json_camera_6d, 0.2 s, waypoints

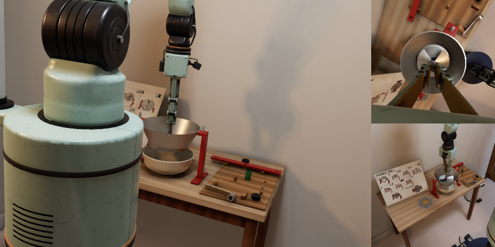R -52 -22 1543, -11 95 28, -5 28 -96, 11. Camera 623, 11 -95 -28
{"arm": {"position": [-0.052, -0.022, 1.543], "rotation": [0.993, 0.115, -0.019, -0.050, 0.277, -0.960], "gripper": 0.011}}

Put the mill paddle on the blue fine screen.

{"arm": {"position": [-0.052, -0.021, 1.543], "rotation": [0.993, 0.115, -0.018, -0.050, 0.276, -0.960], "gripper": 0.000}}
